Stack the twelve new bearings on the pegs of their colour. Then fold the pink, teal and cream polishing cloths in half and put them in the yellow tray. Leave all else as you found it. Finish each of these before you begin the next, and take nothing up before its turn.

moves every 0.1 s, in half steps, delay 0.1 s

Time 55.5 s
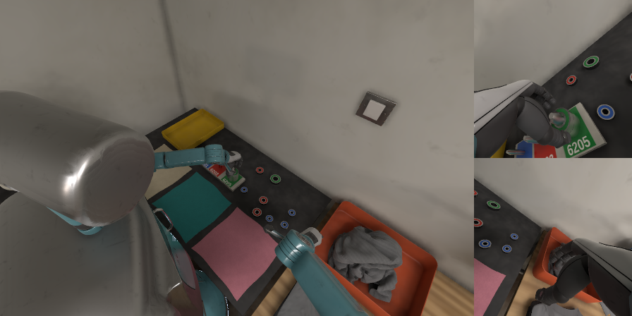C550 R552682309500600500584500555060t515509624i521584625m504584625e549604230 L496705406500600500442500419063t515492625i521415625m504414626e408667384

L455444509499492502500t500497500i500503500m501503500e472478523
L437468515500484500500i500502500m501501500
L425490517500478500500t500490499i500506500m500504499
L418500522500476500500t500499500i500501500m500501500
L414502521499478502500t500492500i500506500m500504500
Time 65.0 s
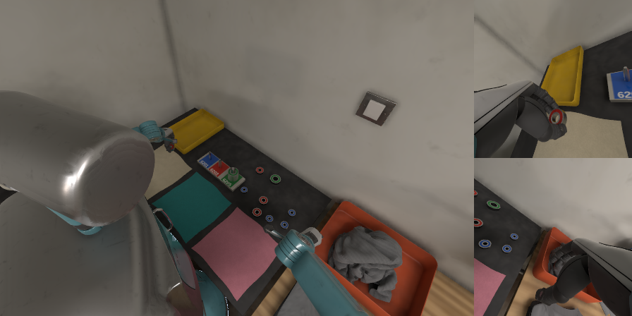C550 R552682309500600500584500555060t515509624i521584625m504584625e549604231 L422695431499600500498500400032t515478624i521431625m504430625e355649372

L583498487498522499500
L581498488500522500500e540500545
L581500488501522498500e544502543
L584500488500522497500
L584498488498522499500
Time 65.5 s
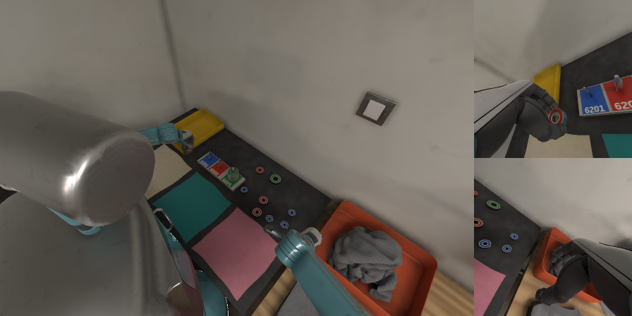C550 R552682309500600500584500555060t515509624i521584625m504584625e549604231 L444695427499600500478500402032t515478624i521431625m504430625e366650384

L583498487498522499500
L583500487498522499500
L583500487500522500500
L581500488501522498500
L577500487500524497500
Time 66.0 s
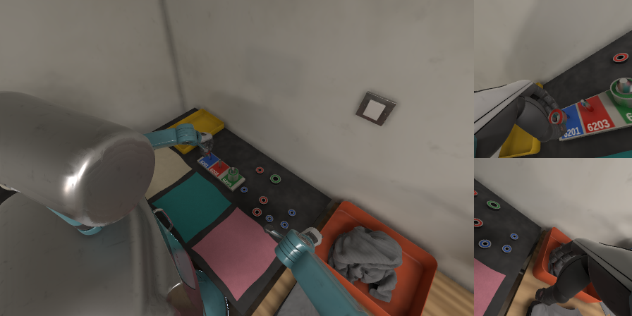C550 R552682309500600500584500555060t515509624i521584625m504584625e549604230 L466695423499600500459500409032t515478624i521431625m504430625e382656390

L570504489500522497500
L549518492500514500500
L528532495
L510530498
L501520498
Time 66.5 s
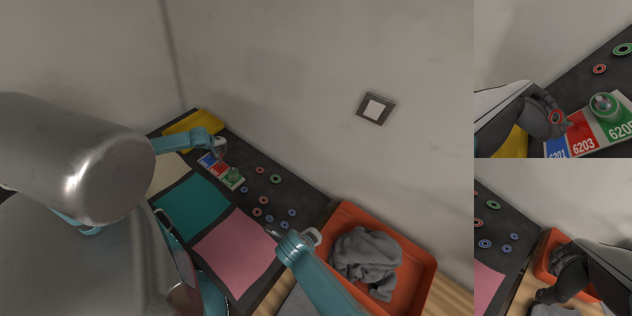C550 R552682309500600500584500555060t515509624i521584625m504584625e549604230 L480699421499600500447499415032t515478624i521431625m504430625e394660390

L499510502
L500504500
hold
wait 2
L500500500
L502504501
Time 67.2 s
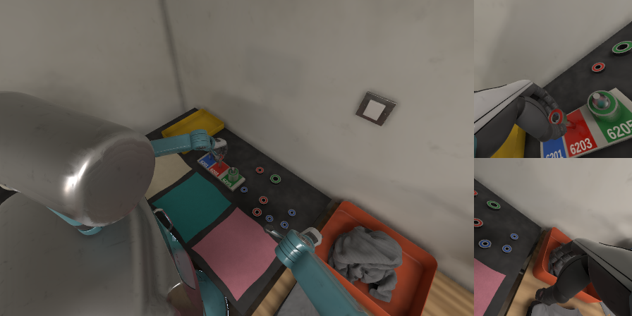C550 R552682309500600500584500555060t515509624i521584625m504584625e549604230 L479701421500600500448500415032t515478624i521431625m504430625e394661389

L502508501
L500508500
L500510500
L500510500
L500510500
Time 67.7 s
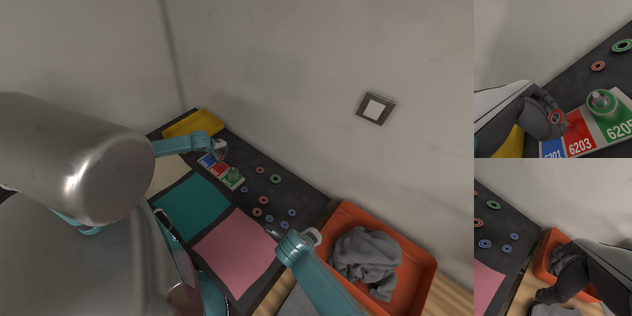C550 R552682309500600500584500555060t515509624i521584625m504584625e549604230 L480703421499600500448500415032t515478624i521431625m504430625e394662388

L500512500
L500512500
L500510500
L500510500
L500510500
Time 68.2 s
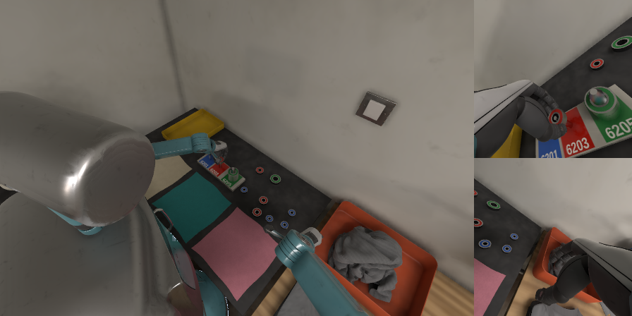C550 R552682309500600500584500555060t515509624i521584625m504584625e549604230 L480707421499600500448500415032t515478624i521431625m504430625e395663387

L500510500
L500510500
L500512500
L500510500
L500510500t500480495
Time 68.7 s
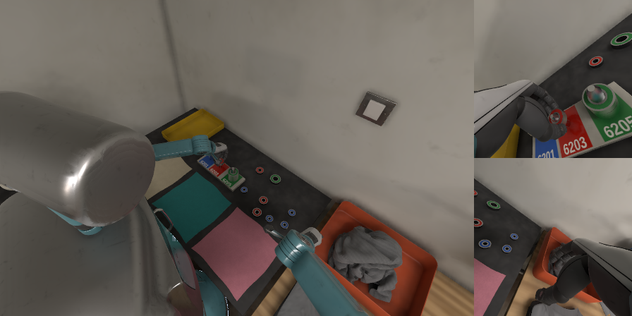C550 R552682309500600500584500555060t515509624i521584625m504584625e549604230 L480709421499600500448500415032t515478624i521431625m504430625e395663387

L500510500
L500510500
L500510500
L500512500
L500512500
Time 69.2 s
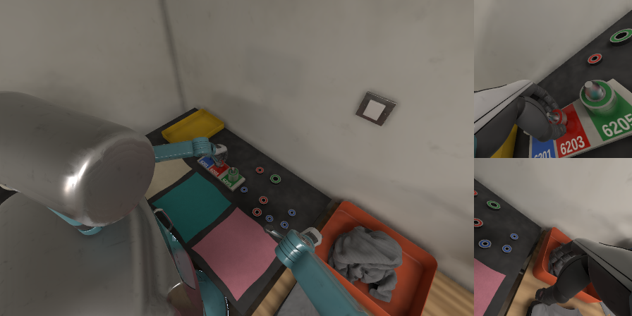C550 R552682309500600500584500555060t515509624i521584625m504584625e549604230 L480712421499600500448500415032t514478624i521431625m504430625e395664386

L500510500
L500510500
L500510500
L500510500
L500510500
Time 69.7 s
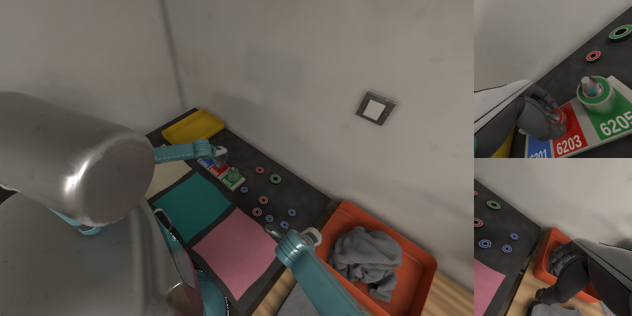C550 R552682309500600500584500555060t515509624i521584625m504584625e549604230 L480715421499600500448500415032t514478624i521431625m504430625e395665385

L498510499
L498510499
L500508500
L500506500
L500504500
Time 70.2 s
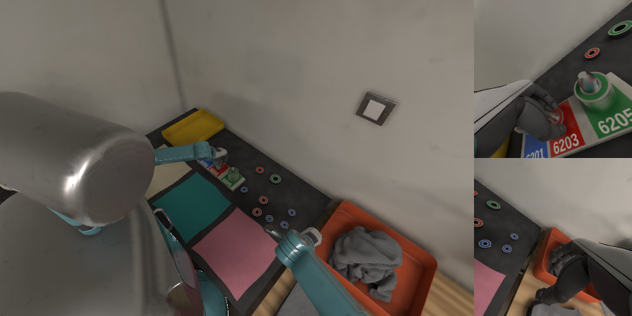C550 R552682309500600500584500555060t515509624i521584625m504584625e549604230 L479718421499600500448500415032t514478624i521431625m504430625e395666384

hold
hold
Lt501485497i500510498m500506498
Lt500495499i500503499m500502499
Lt500501500i500499500m500499500
Lt500501500m500499500
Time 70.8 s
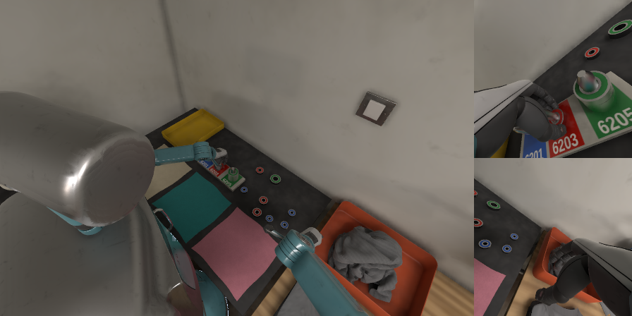C550 R552682309500600500584500555060t515509624i521584625m504584625e549604230 L479718421500600500448500415034t514479624i521431625m504429625e395666384

Lt500501500i500498500m500498500
Lt500502500i500498500m500498500
Lt500505500i500493500m500494500
Lt501506500i500493500
Lt501503500
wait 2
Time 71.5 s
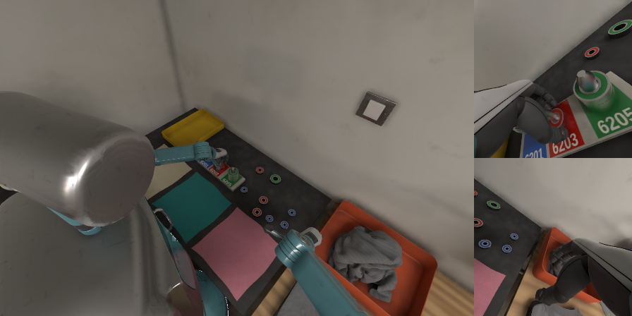C550 R552682309500600500584500555060t515509624i521584625m504584625e549604230 L479718421500600500448500415048t515485624i521422625m504422625e395666384

hold
L500492500t500499500i500501500m501501500
L500478500
L500458500
L500440500e493480520
L502432501
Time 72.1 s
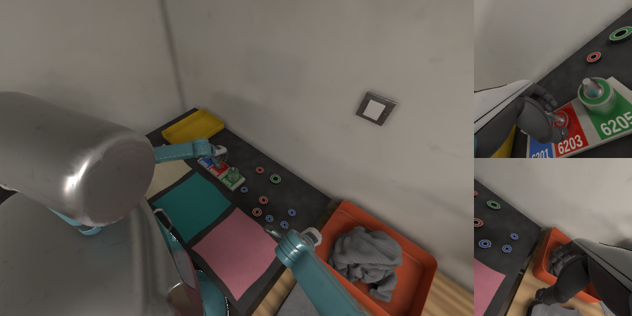C550 R552682309500600500584500555060t515509624i521584625m504584625e549604230 L479712421500600500448500415046t515484624i521423625m504423625e395665385

L502430501
L500430500
L500434500
L500450500
L500470500
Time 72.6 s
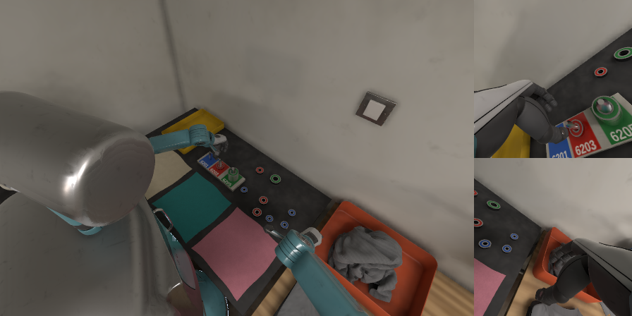C550 R552682309500600500584500555060t515509624i521584625m504584625e549604230 L480694421500600500448500415046t515484624i521423625m504423625e395660391

L500486500
hold
hold
hold
B500500495
B500500481
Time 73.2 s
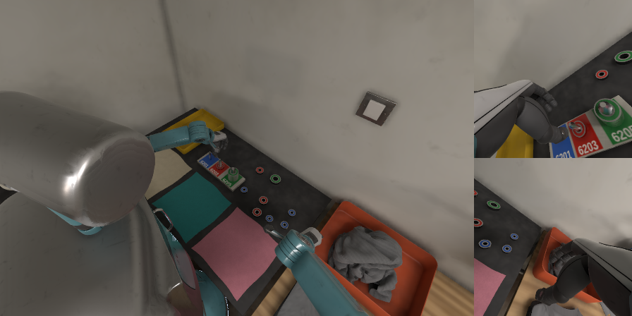C550 R552682309500600500584500555060t515509624i521584625m504584625e549604230 L479691421500600500448500415046t515484624i521423625m504423625e395658392

B500500463
B500500450
B500500446
B500500451
B500500464
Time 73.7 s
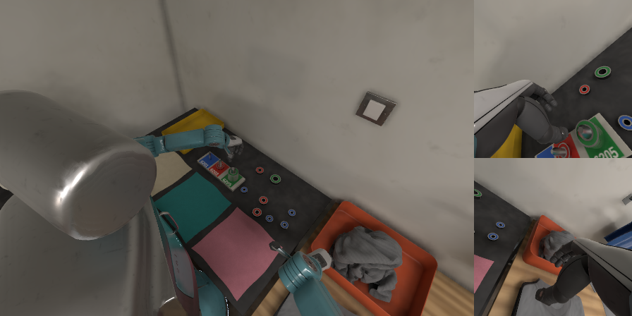C550 R555682292500600500591500542060t515509624i521584625m504584625e540604214 L499691413499600500436500423046t515484624i521423625m504423625e412658396

B500500483
hold
hold
hold
hold
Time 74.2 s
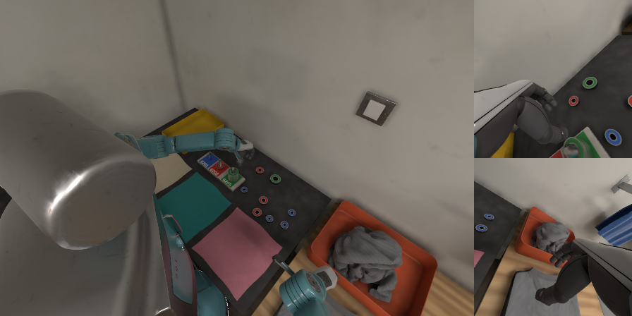C550 R555682283500600500593500536060t515509624i521584625m504584625e536604207 L508691408499600500431500428046t515484624i521423625m504423625e419659397

L501502490500502500500
L500504476500506500500
L502510452500510500500
L504516434500514500500
L503526432500516500500
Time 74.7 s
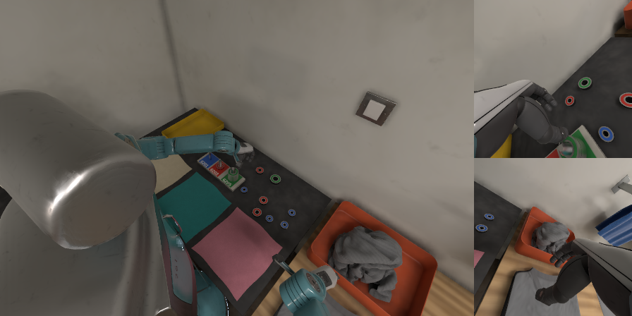C550 R555682283500600500593500536060t515509624i521584625m504584625e536604207 L508692402500600500428500431046t515484624i521423625m504423625e419660395

L503538442500514500500
L501556462500510500500
L501570480
L499576492
L500572497
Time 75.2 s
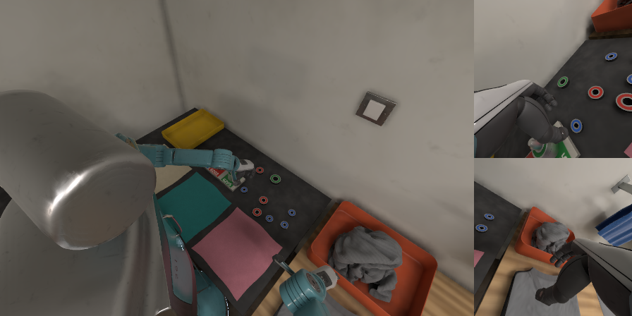C550 R555682283500600500593500536060t515509624i521584625m504584625e536604207 L508704390499600500421500438046t515484624i521423625m504423625e418665390

L500556500
L500534500
L498516499
hold
hold
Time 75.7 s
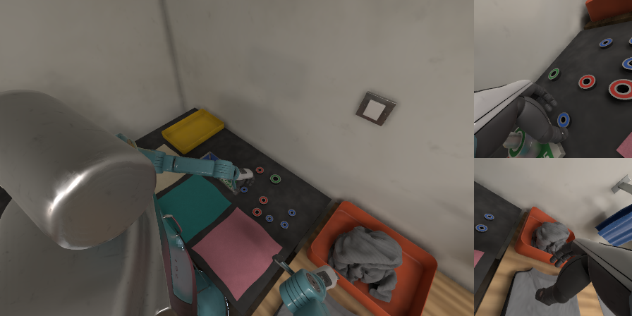C550 R555682283500600500593500536060t515509624i521584625m504584625e536604207 L508717389500600500421500438046t515484624i521423625m504423625e416668386

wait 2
L502506501
L503514500
L503518500
L502518501
L500518500
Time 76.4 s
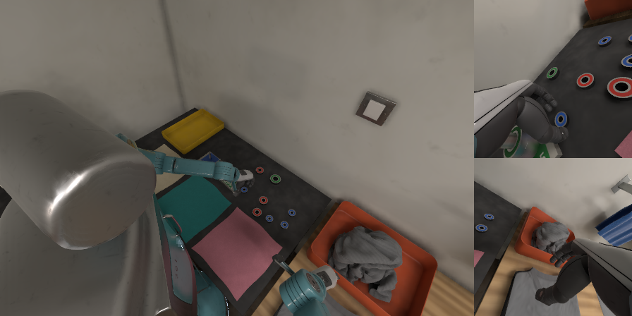C550 R555682283500600500593500536060t515509624i521584625m504584625e536604207 L509719389500600500421500438046t515484624i521423625m504423625e417669385

L500516500
L500510500
L500506500
hold
hold
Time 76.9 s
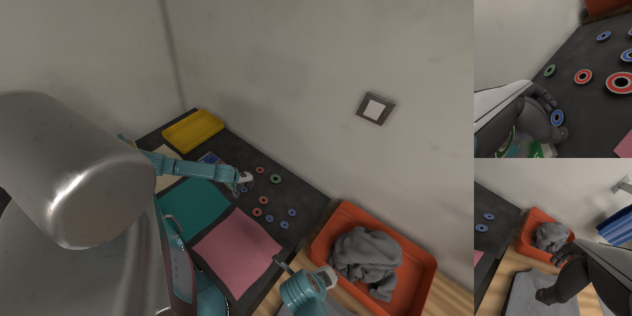C550 R555682283500600500593500536060t515509624i521584625m504584625e536604207 L509723389500600500421500438046t515484624i521423625m504423625e416669384

Lt500497500i500503500m500503500
Lt500492500i500509500m500509500
Lt500488500i500512500m500512500
Lt500489500i500513500m500512500
Lt500490500m500505500
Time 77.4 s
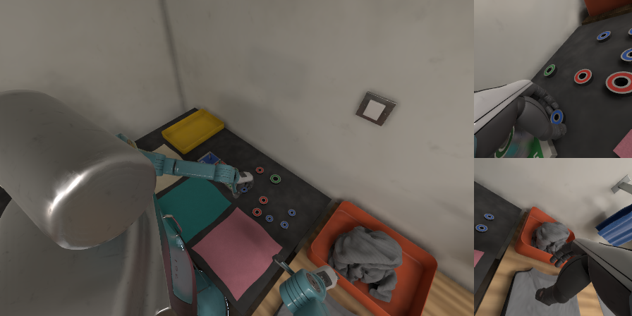C550 R555682283500600500593500536060t515509624i521584625m504584625e536604207 L509723389500600500421500438028t515475624i521432626m504433626e416669384

Lt500498499i499503499m500501499
Lt501489497i499507497m500503498
Lt502482494i499512495m500506497
Lt502480494i499513496
Lt502479494i499515496m500508498
hold
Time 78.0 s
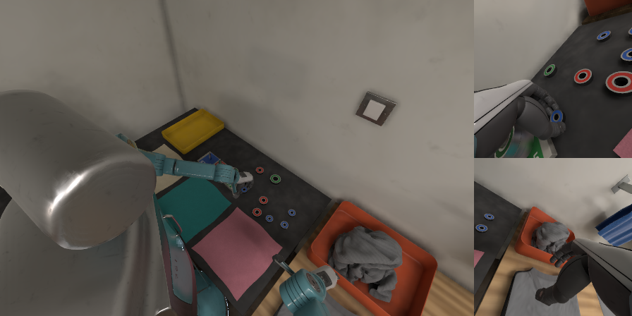C550 R555682283500600500593500536060t515509624i521584625m504584625e536604207 L508723389500600500421500438024t515474624i521434625m504435625e416669384

hold
hold
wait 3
L500494500
L500484500e499492510
L500468500e500490516
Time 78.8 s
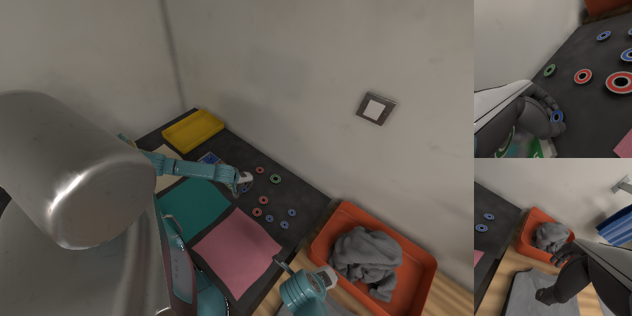C550 R555682283500600500593500536060t515509624i521584625m504584625e536604207 L508723389500600500421500438024t515474624i521434626m504435626e416669384

L501452498e501488517
L500436500
L499422502
L496416505
L491420511t500480494
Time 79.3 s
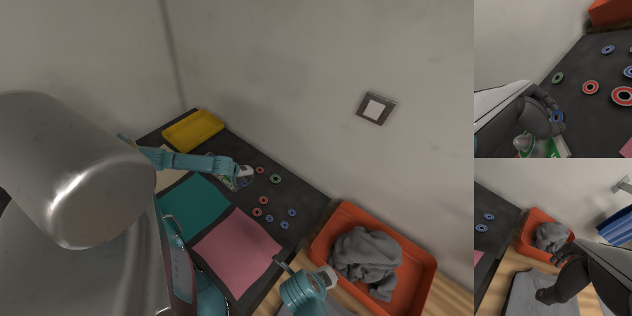C550 R555682283500600500593500536060t515509624i521584625m504584625e536604207 L508708389500600500421500438024t515474624i521434626m504435626e417666389

L475436526500498500500
L458454543500494500500
L446478554499494502500
L441494560499494502500
L441500560500494500500
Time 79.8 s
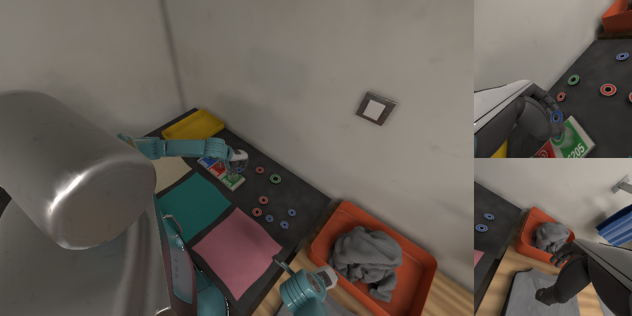C550 R555682283500600500593500536060t515509624i521584625m504584625e536604207 L500694398500600500423500436024t514474624i521435626m504435626e410658396

L441500560500494500500e432446521
L439500561500494500500
L439500561500494500500
L441500560
L441498560502496501500
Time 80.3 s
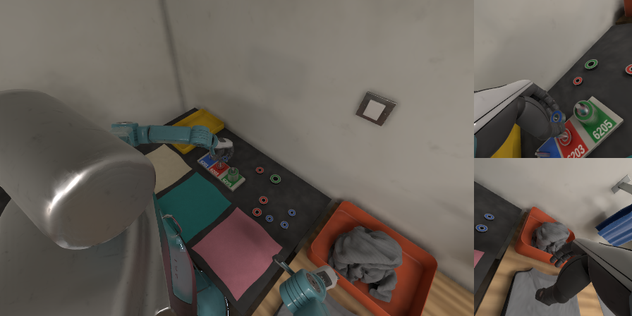C550 R555682283500600500593500536060t515509624i521584625m504584625e536604207 L484694414500600500427500432024t514474624i521435626m504435626e393645401

L441500560502494501500
L441502560500492500500
L443512557500494500500
L450524549502496501500
L468538531502496501500
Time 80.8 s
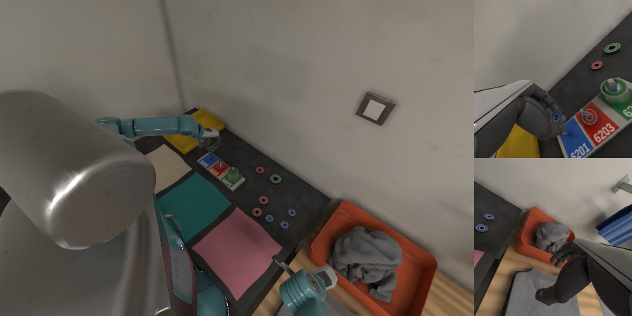C550 R555682283500600500593500536060t515509624i521584625m504584625e536604207 L469694430500600500430500429024t514474624i521435626m504435626e380639397

L487544512
L499536502
L500522500
L500510500
L500504500
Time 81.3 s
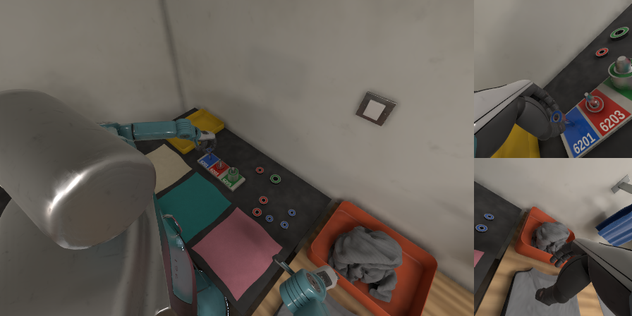C550 R555682283500600500593500536060t515509624i521584625m504584625e536604207 L465703434500600500431500427024t514474624i521435626m504435626e380642395

hold
hold
hold
L501500498
L503504497
L504508498
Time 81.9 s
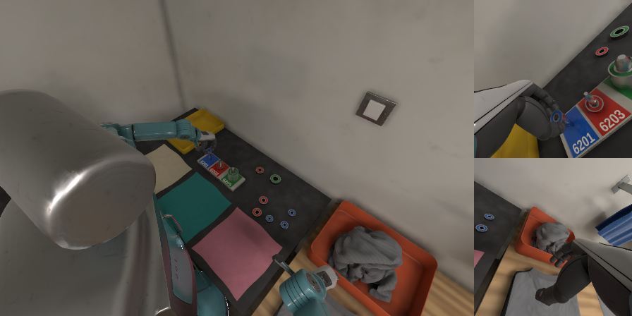C550 R555682283500600500593500536060t515509624i521584625m504584625e536604207 L465704434500600500431500427024t514474624i521435626m504435626e380642395

L503510500
L500510500
L500510500
L500510500
L500510500
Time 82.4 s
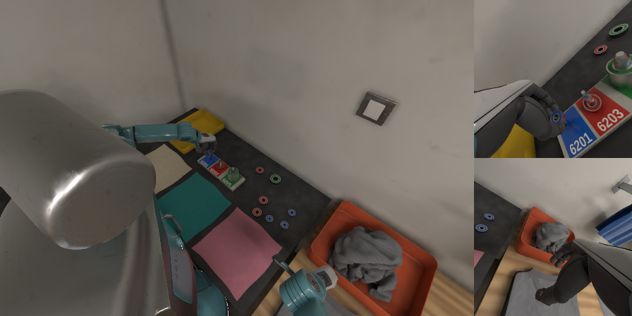C550 R555682283500600500593500536060t515509624i521584625m504584625e536604207 L466707434500600500431500427024t514474624i521435626m504435626e380643394

L500510500
L500510500
L500510500
L500510500
L500510500
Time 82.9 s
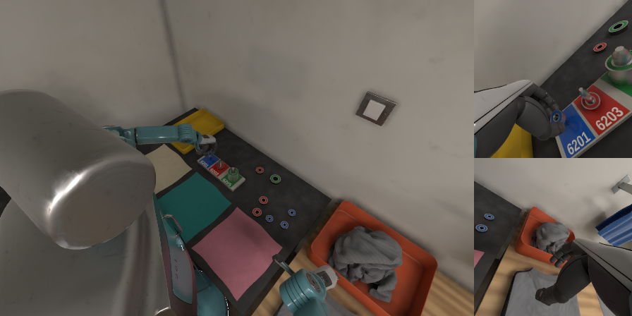C550 R555682283500600500593500536060t515509624i521584625m504584625e536604207 L466709434500600500431500427024t514474624i521435626m504435626e381645394

L500512500t503480494m501508496
L500512500
L500510500
L501510498
L500510497
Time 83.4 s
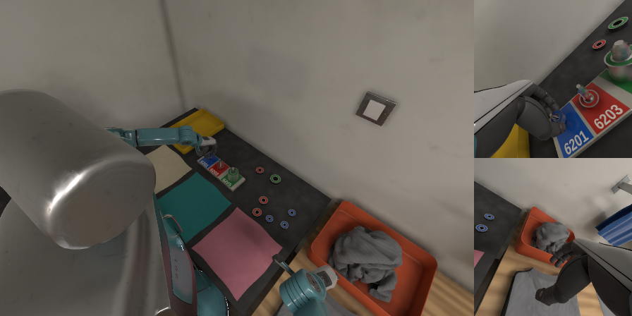C550 R555682283500600500593500536060t515509624i521584625m504584625e536604207 L465712434500600500431500427024t515474624i521435626m504435625e382646393

L498510499498500499500
L500512500
L501512498
L501510498
L500510497
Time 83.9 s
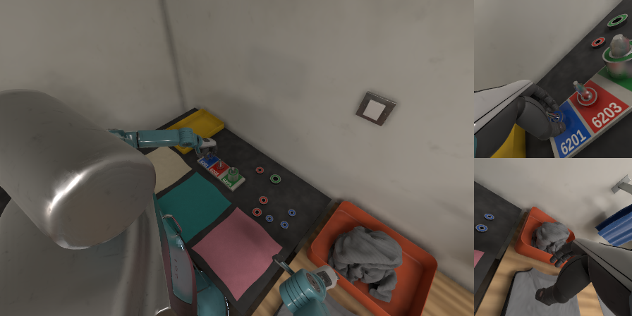C550 R555682283500600500593500536060t515509624i521584625m504584625e536604207 L466715434500600500431500427024t515474624i521435626m504435625e382647393

L500512497
L501510498
L500508500
L500506500
L501504498
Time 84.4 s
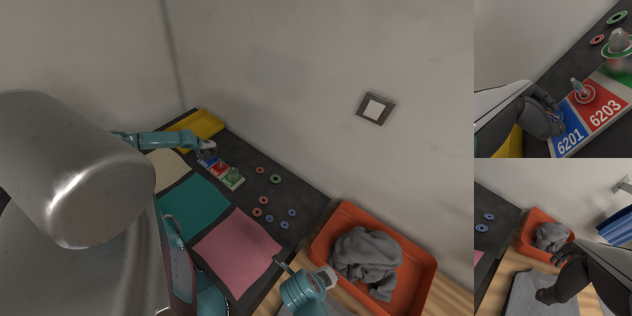C550 R555682283500600500593500536060t515509624i521584625m504584625e536604207 L465718434500600500431500427024t515474624i521435626m504435625e383649392

L501504498
Lt501480494m500507498
hold
hold
Lt501490498i500507498m500504499
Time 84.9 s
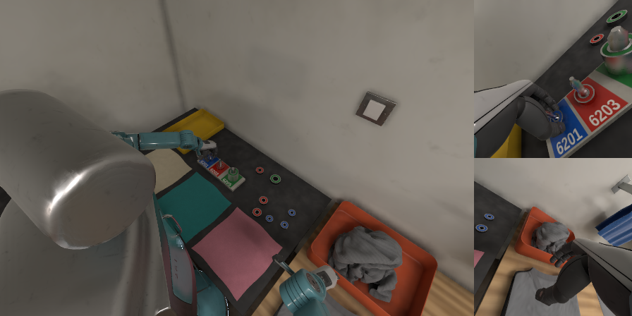C550 R555682283500600500593500536060t515509624i521584625m504584625e536604207 L466718434500600500431500427024t514474624i521435626m504435625e383649392

Lt501500500i500500501m501500500
Lt501501500i500499500m500499500
Lt501501500i500498500
Lt500501500i500498499m500498499
Lt500502500i500497500m500497500
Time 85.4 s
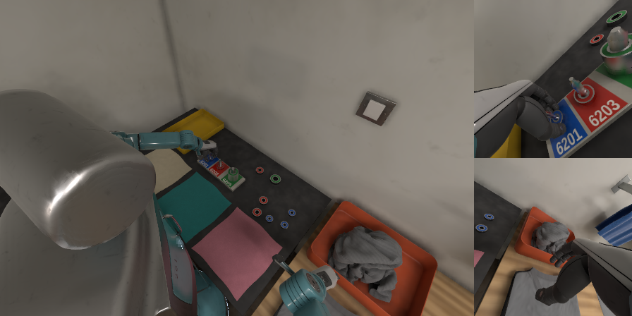C550 R555682283500600500593500536060t515509624i521584625m504584625e536604207 L466718434500600500431500427028t515476624i521432626m504433626e383649392

Lt500507500i500493500m501492500
Lt500505500i500494500m500494500
Lt501502500
hold
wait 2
L500488500e495486509
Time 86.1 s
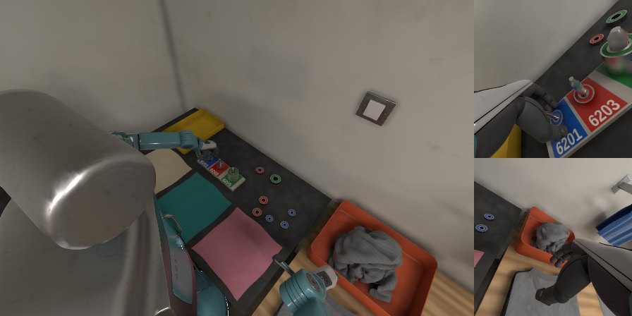C550 R555682283500600500593500536060t515509624i521584625m504584625e536604207 L466718434500600500431500427040t515481624i521426626m504426625e383649392

L500470500e491478513
L499444502
L500424500
L504414495
L510418488500502500500t500502500i500498500m500498500
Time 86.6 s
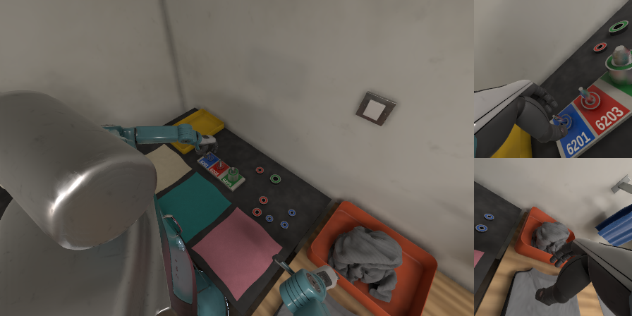C550 R555682283500600500593500536060t515509624i521584625m504584625e536604207 L466707434500600500431500427040t515481624i521425626m504426625e380643395

L525434471500506500500t500503500i500497500m500497500
L540454453499508502500
L552474442500510503500
L558492436500510500500
L559500435500510500500
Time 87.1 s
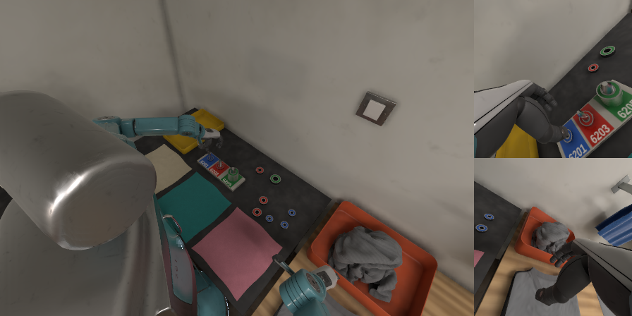C550 R555682283500600500593500536060t515509624i521584625m504584625e536604207 L473692425500600500427500431045t515483624i521423626m504423625e383638399

L559502435500512500500
L559500435498512499500
L557502433498510499500
L557502433500510500500
L559502432500512500500
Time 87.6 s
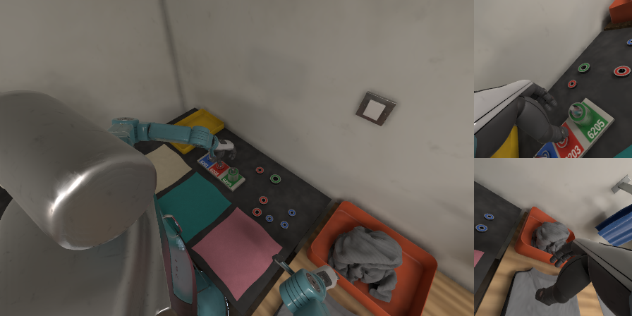C550 R555682283500600500593500536060t515509624i521584625m504584625e536604207 L489692407500600500421500438046t515483624i521423626m504423625e396644403

L559500432498512499500
L559500435498510499500
L559502435500510500500
L557502433500510500500
L557500433500510500500
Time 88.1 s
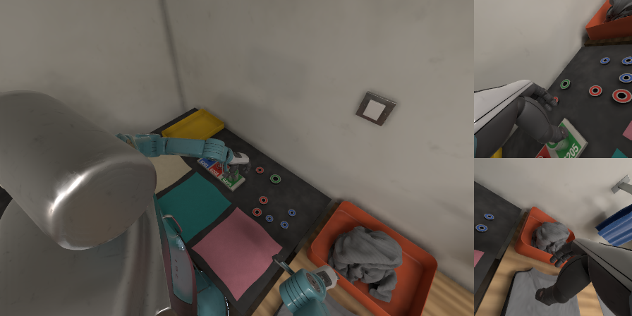C550 R555682283500600500593500536060t515509624i521584625m504584625e536604207 L504693389500600500416500446046t515483624i521423626m504423625e414658397

L557500433498512499500
L557502433498512499500
L559502435500510500500
L559500435500510500500
L557502433500510500500
